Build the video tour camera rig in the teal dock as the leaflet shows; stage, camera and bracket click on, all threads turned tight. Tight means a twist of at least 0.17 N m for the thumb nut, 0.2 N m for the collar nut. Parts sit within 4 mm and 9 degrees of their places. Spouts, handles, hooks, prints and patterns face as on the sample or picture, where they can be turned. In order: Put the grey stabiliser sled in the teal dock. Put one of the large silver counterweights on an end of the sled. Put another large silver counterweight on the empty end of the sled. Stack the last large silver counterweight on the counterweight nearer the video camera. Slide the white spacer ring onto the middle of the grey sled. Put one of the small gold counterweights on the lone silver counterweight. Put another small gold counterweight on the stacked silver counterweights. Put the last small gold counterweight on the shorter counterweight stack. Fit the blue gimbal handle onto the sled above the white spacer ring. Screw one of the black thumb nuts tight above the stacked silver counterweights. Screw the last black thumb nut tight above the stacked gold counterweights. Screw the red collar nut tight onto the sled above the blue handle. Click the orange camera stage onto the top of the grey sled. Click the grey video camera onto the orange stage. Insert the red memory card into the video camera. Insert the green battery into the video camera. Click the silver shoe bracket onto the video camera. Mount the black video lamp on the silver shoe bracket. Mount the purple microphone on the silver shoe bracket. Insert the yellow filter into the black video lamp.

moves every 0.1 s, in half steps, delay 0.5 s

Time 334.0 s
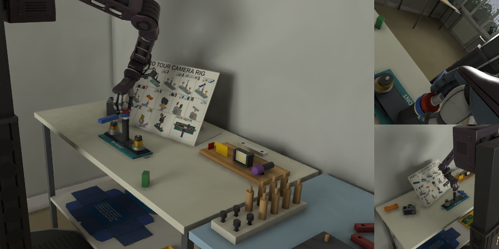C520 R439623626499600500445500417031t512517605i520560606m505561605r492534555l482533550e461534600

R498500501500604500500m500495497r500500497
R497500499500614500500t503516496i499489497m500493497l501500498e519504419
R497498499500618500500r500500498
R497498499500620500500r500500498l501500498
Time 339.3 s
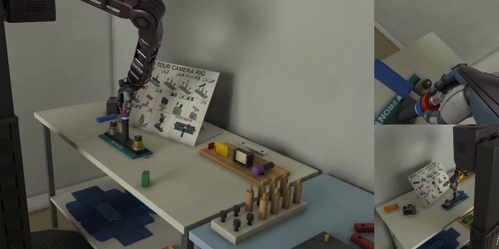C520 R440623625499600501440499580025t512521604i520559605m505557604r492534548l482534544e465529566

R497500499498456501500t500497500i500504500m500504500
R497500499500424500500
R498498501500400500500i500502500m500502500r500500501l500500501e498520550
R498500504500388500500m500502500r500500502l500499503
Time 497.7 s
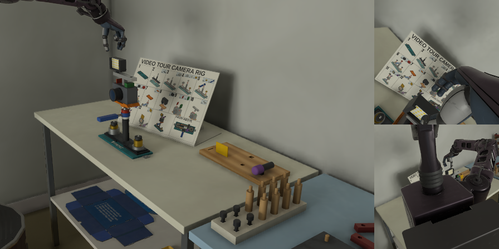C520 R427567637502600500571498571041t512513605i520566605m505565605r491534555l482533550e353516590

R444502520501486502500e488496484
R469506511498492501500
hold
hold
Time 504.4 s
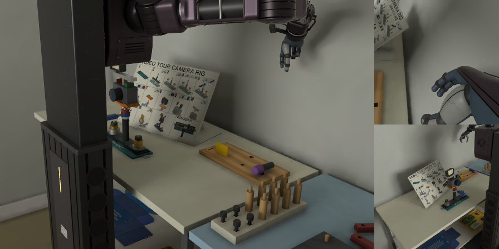C520 R575572581501600500506500600039t513514605i520565605m505565606r492534555l482533550e545517501

R475608466499464498500
R475608466499464498500
R476606468500466500500e504552526
R476608468500466500500e503554533
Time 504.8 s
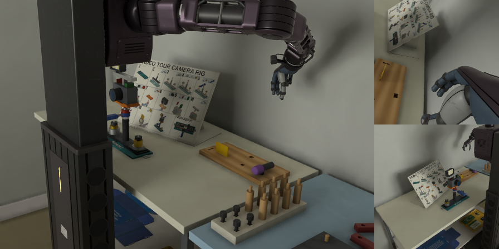C520 R571593575500600500483500599039t513514605i520565605m505565606r492534555l482533550e545526500

R478602471499470498500
R482588478499476498500
R487568487500484500500
R493538492502490499500
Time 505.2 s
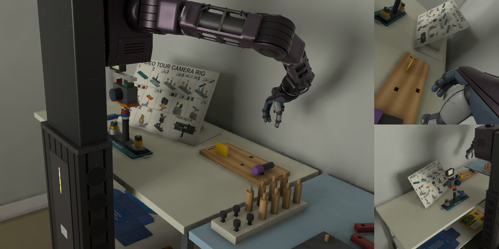C520 R566615568500600500460500592039t513514605i520565605m505565606r492534555l482533550e545536502

hold
R497500499499500498500
hold
hold
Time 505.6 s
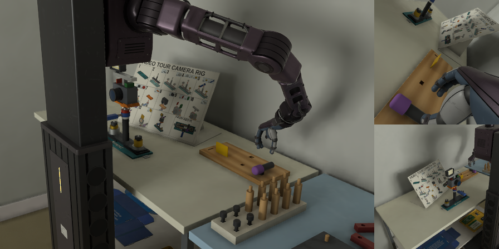C520 R562635562500600500442500582039t513514605i520565605m505565606r492534555l482533550e545547509

hold
hold
R500510504
R503522505i500499500m500499500
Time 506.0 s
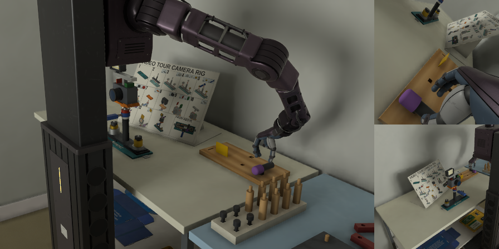C520 R561640561500600500439500579039t513514605i520565605m505565606r492534555l482533550e545551510

R500532504
R499536503t500504500i500495500m500496500
R498530501t500505499i500498499m500497499
R498522501t500504500i500497500m500497500
R497510499t500504499i500498500m500497499
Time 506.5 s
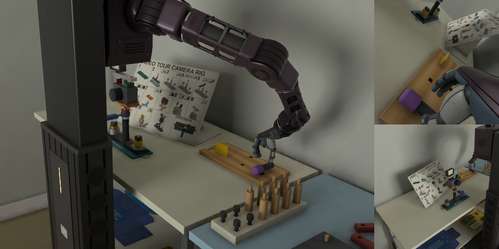C520 R562641562500600500439500579039t513514605i520565605m505565606r492534555l482533550e545551511

R498504501t500500501i500499500m500499500
Rt500505500i500498500m500497500
Rt500503500i500496500m500496500
Rt500505500
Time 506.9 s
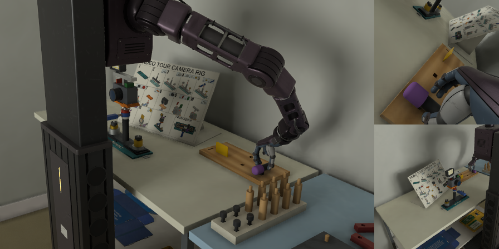C520 R562648562500600500439500579032t513517604i520562605m505562605r492534555l482533550e544556515

Rt500504500i500496500m500495500
Rt500504500i500496500m500496500
Rt500499500i500496500m500498500
Ri500498500m500501500
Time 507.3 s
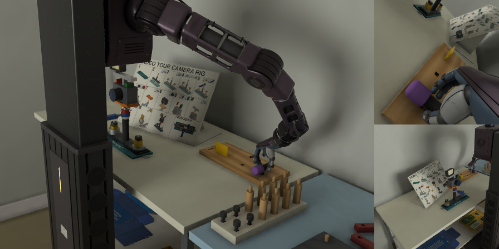C520 R562649562500600500439500579027t513520605i520560605m505559605r492534555l482533550e544558515

Rt500507498m500498499
Rt501514496i499497499m500495498r500500498l500500498
Rt502518495i499495498m500493497l501500498
Rt501515496i499493498m500492497r500500498
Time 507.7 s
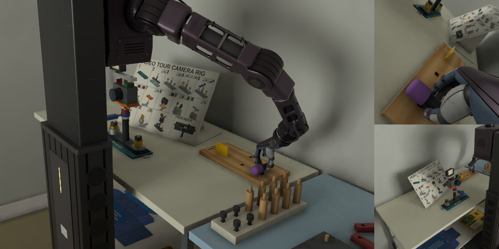C520 R562649562500600500439500579020t513523605i520556605m505555605r492534555l482533550e544558515

Rr500500498l501501498
Rt501513496r500500498
Rr500500498l500500498
hold
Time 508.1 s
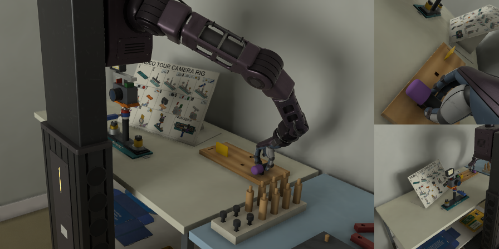C520 R562649562500600500439500579018t513525604i520555605m505555605r492534554l482533549e544558515

R497496499r500500498l500500498
R498492501
R498486501
R498482501r500501498l500501498
R497476499
R497468499
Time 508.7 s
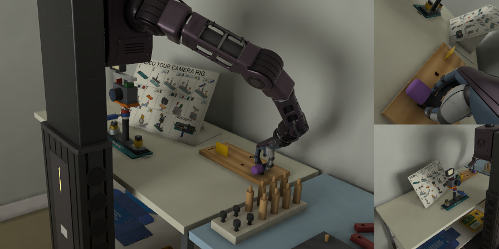C520 R562649562500600500439500579018t513525604i520555605m505555605r492534551l482533546e544558515

R498454501
R498438501r500501499l500501500
R498432501
R498438501
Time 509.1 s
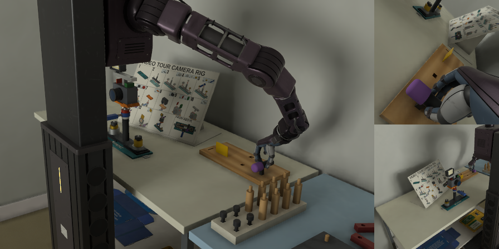C520 R562646562500600500439500579018t513525604i520555605m505555605r492535549l482534544e544556514

R498454501
hold
hold
hold
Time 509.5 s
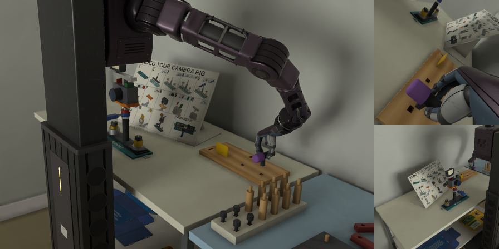C520 R562637562501600500439500579018t513525604i520555605m505555605r492535548l482535543e545550510

hold
hold
B498503500
B494510500
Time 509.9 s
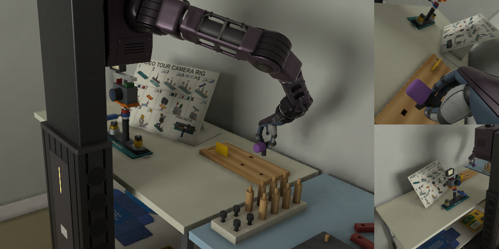C520 R562629562500600500439500579018t513525604i520555605m505555605r492536547l482535543e545545505

B487520500
B480530499
B474540499
B471546499
B468551499
B466553499
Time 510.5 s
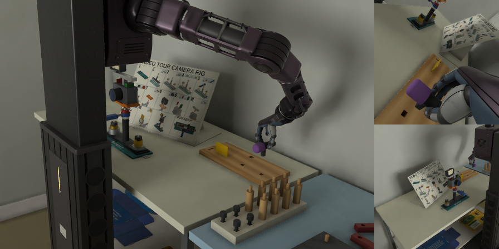C520 R561630562500600500439500579018t513525604i520555605m505555605r492536547l482535543e543545506

B466553499
B467551499
B470547499
B474540499
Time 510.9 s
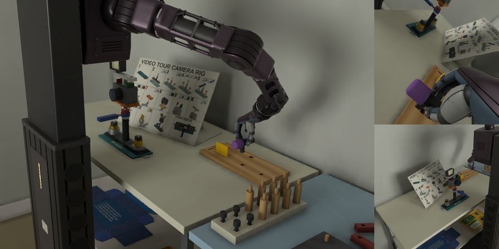C520 R542629568500600500439500579018t513525604i520555605m505555605r492536547l482535543e525545512

R500500500 B480532499
B486523499
B492512500
hold
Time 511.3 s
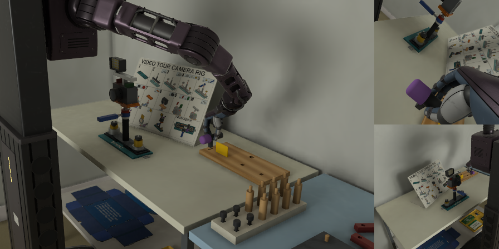C520 R516629577500600500440500580018t513525604i520555605m505555605r492536547l482535543e499545521

hold
hold
hold
hold
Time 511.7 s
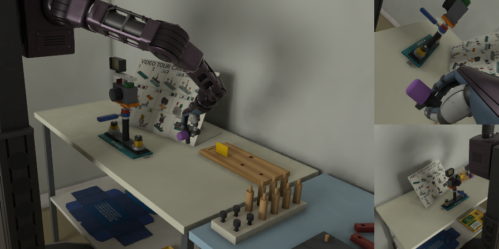C520 R500629583501600500440500580018t513525604i520555605m505555605r492536547l482535543e483545526

hold
hold
hold
R493478504
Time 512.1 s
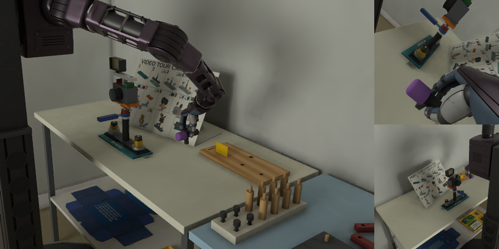C520 R500630583500600500440500580018t513525604i520555605m505555605r492536547l482535543e482545527

R485454509
R467432522
R448422534
R435418544
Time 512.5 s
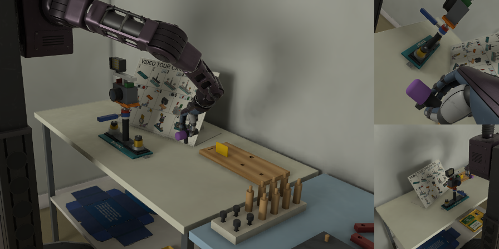C520 R499629583500600500440500580018t513525604i520555605m505555605r492536547l482535543e482545527

R432418546
R430420547e501466495
R430422547e504468502
R430420547e505468504
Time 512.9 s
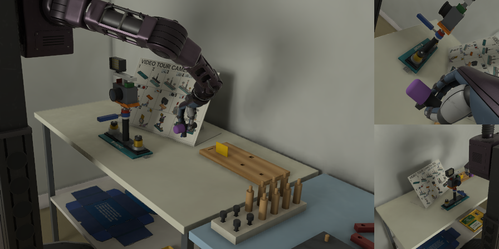C520 R496622585500600500440500580018t513525604i520555605m505555605r492536547l482535543e481541524

R430420547e507472512
R430420547501500502500e511470519
R430420547e510468529
R430422547e512468532
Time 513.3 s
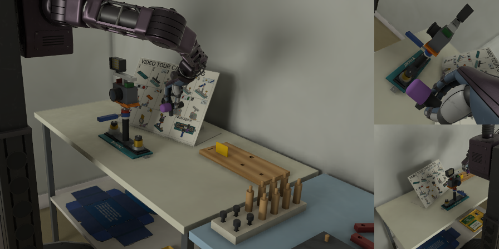C520 R484606594501600500440501580018t513525604i520555605m505555605r492536547l482535543e481534520

R427428549e515464540
R421440552e516464558
R421458552e516466565
R441496538501498502500
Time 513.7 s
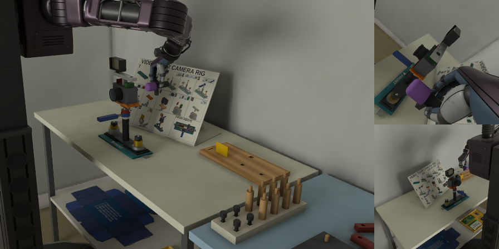C520 R471590603501600500440501580018t513525604i520555605m505555605r492536547l482535543e482528523

R465528523
R486530508
hold
hold
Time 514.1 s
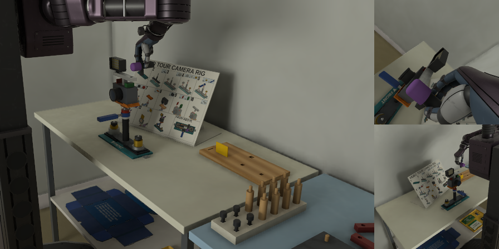C520 R457576612501600500440500580018t513525604i520555605m505555605r492536547l482535543e485520532

Rt502513496
hold
hold
R498502501
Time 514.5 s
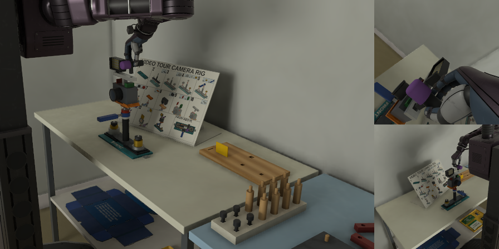C520 R449578618500600500439500579018t513525604i520555605m505555605r492536547l482535543e487520540

R501502502
hold
R498500501
hold
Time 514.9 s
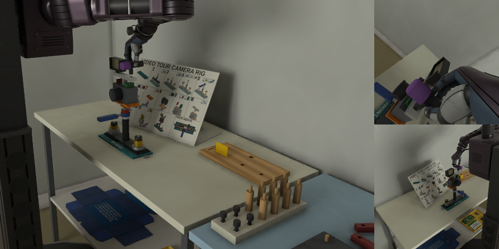C520 R449578618500600501439500579018t513525604i520555605m505555605r492536547l482535543e487520540

hold
R498500501502498503500
R500502500504494507500
R503502501505490509500
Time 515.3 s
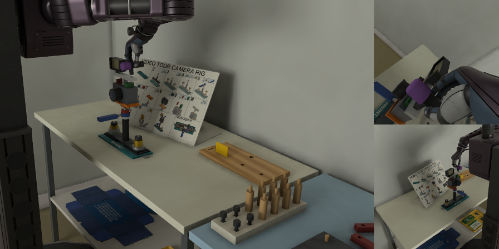C520 R449579618500600501439499579018t514525604i520555605m505555605r492536547l482535543e487520540

R500502500505490509500
R498500501506494506500
R498500501
Rt500513496i499492497
hold
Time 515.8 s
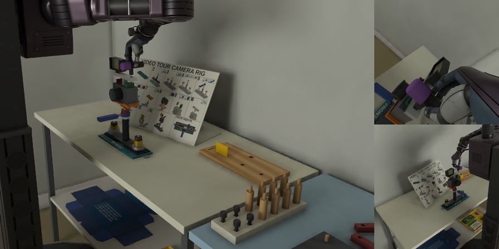C520 R449579618498600502438497578018t514525604i520555605m505555605r492536547l482535543e487521539

hold
R497504502
R497510502
R498512501
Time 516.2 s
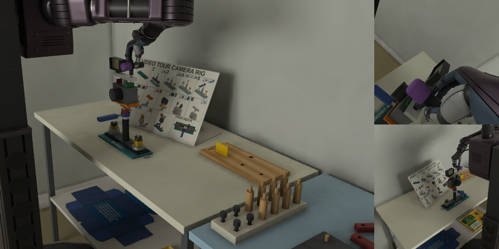C520 R449579618493600505434492575018t514525604i520555605m505555605r492536547l482535543e487524538

R498512501
hold
hold
hold
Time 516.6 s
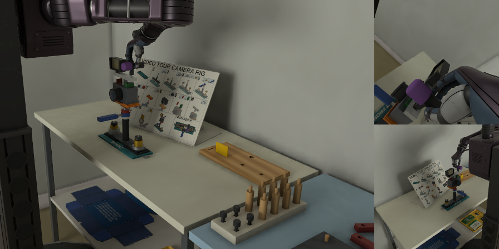C520 R449579618493600505434492575018t513525604i520555605m505555605r492536547l482535543e487524538

R497506499t502521493i499490497m499489496
R498510501t503526489i498487496m499486494
R498514501t503527489
R497514499
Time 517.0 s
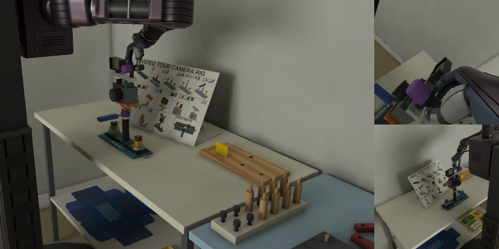C520 R449581618493600505434492575018t513525604i520554605m505555605r492536547l482535543e487525538

Ri498486495
hold
R496504500497500499500
hold
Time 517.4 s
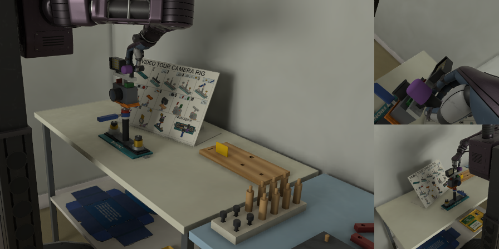C520 R449582618493600505434492575017t513525604i520554605m505554605r492536547l482535543e487525538

hold
hold
R498502501
Rt502520493i499490497m500489496
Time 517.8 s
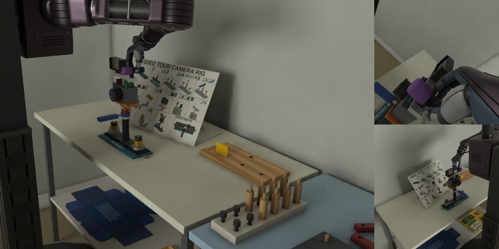C520 R449584618493600505434492575016t513525604i519554605m505554605r492536547l482535543e487526538

Rt501507498i500496499m500496499
R497502499t500499500i500501500m500501500
Rt500497500i500503500m500503500
Rt500495500i500505500m500505500
Rt500489500i500511500m500510500r500500501l501498502
Rt500491500i500508500m500508500r500498505l500499502
Rt500494500i500504500m500505500r500499504l500498504
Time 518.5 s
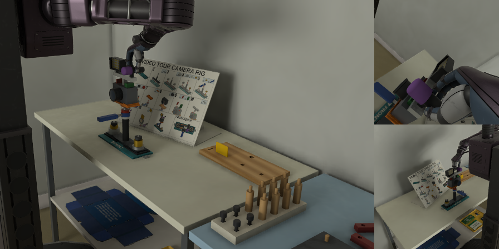C520 R449583618493600504435492575018t513525604i520555605m505555605r492536547l482535543e487526539

Rm500501500
Rr500500502
R497496502l500500501
R497484502r500500502l501500501
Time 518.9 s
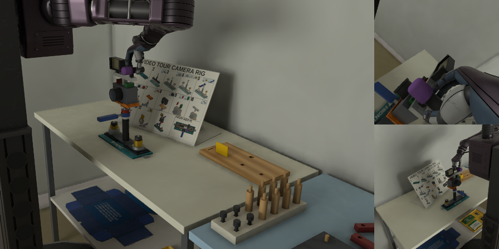C520 R449584618493600504434492575033t513517604i520563605m505562605r492536548l482534544e487526539

R498468501l501500501e499480494
R504442500500502500500r500500502l500500501e496468486
R514428496500508500500t500501500r500499502l500500502
R537448492500520500500t500506499i500498500m500497499r500499501l500500501
R557484487499532498500t500501500i500501500m500499500r500500501l500500501
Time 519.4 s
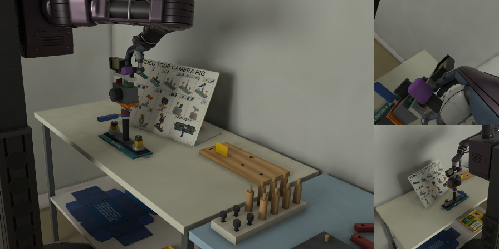C520 R449584618493600504434492575039t512513604i520565605m505565605r492534552l482533547e487526539

R572522485499538498500t501509499i500496500m500496499r500500499
R576546482499540498500t500499501i500501501m500501501r500500501
R576558482497542499500t500507500i500496500m500497500r500500499
R577560484497542499500t500498501i500501500m500501501r500500501
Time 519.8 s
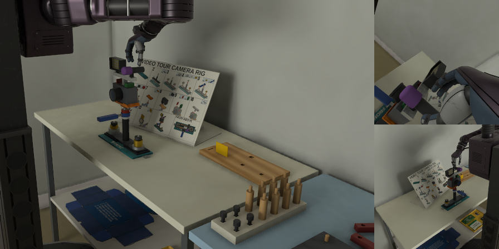C520 R451574618494600505436492576039t512513604i520565605m505565605r492534555l482533549e487521537

R577560484496540498500i500498500m500499500
R574558484498540497500t500499500e491514482
R574558484498540497500t500499500i500498500m500498500e496510489
R574558484499540498500t500501500i500499500m500499500
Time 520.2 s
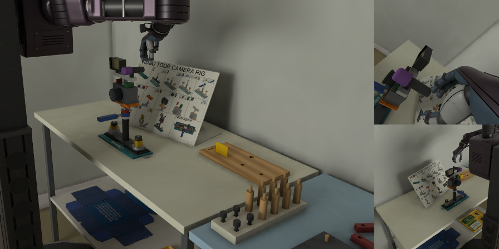C520 R464576614495600505455493589031t513519604i520563605m505562605r492534555l482533550e484522528

R574560484497540499500t500506499i500497499m500498499r500500499
R574558484497540499500t500501500i500499500m500499500r499500500
R574558484496540498500t500505499i500497500m500497500r500500499
R574558484498540497500t500499500i500499500r500500501
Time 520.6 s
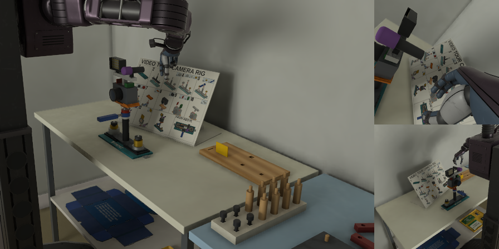C520 R479588611497600505482495598031t513518605i520562605m505562605r492534556l482533550e482526523

R575558485499540498500t500505499i500498499m500498499r500500499
R575558485497540499500t500498500i501500500m500501500r500500501
R572560485497542499500t500503500i500498500m500498500r500500499
R570560484497542499500t500498501i500499501m500499501r500500501
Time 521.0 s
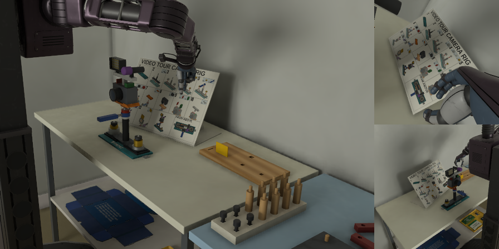C520 R495599607498600504510496599026t513522604i520559605m505560605r492534555l482533550e482529523

R566560486499540498500t500506499i499498499m500497499r500500499
R563564488499540498500t500498500i500501500m500501500r500500501
R554568489497540499500t500499500i500499500m500499500
R546570491497540499500i500500501m500500501
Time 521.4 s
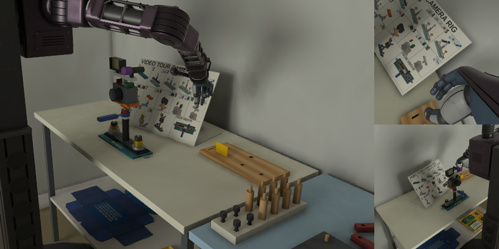C520 R510611604499600502536498593022t513524604i520558605m505558604r492534555l482533550e483534526

R532566495497536499500
R517554497500528500500
R504532500500516500500r500500499
hold
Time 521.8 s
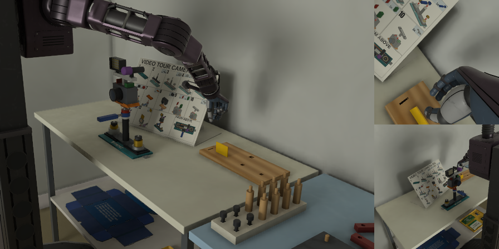C520 R523624600500600501560499580018t513526604i520556605m505556604r492534555l482533550e484542532

hold
hold
hold
hold
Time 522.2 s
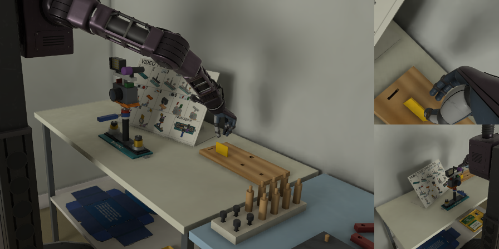C520 R531637598499600500578501563021t513523604i520556606m505556605r492534556l482533550e483553538

hold
R498496501
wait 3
R498516501499502498500
R498534501t500504500i500496500m500496500
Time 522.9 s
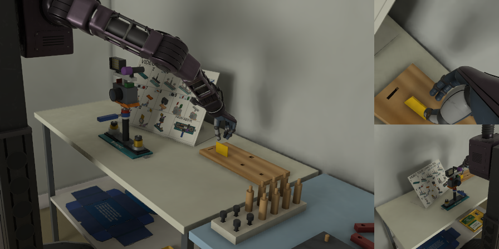C520 R531638598499600500579501561021t513523604i520556606m505556605r492534555l482533550e482554539

R498540501t500504499i500497499m500497499
R498532501t500503501i500496500m500496500e495516519
R498516501t500504499i500497499m500498499e498508513
R497506499t500500501i500499500m500499500e500502504
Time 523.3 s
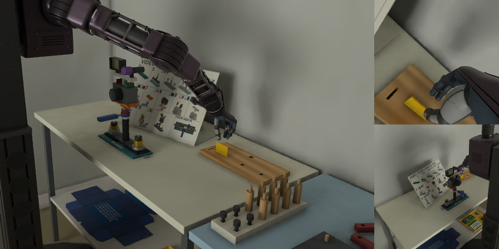C520 R531638599499600500579501561021t513523604i520556606m505556605r492534555l482533550e482554539

hold
Rt500503501i500497501m500496501
Rt500505500
Rt500506500i500495500m500495500
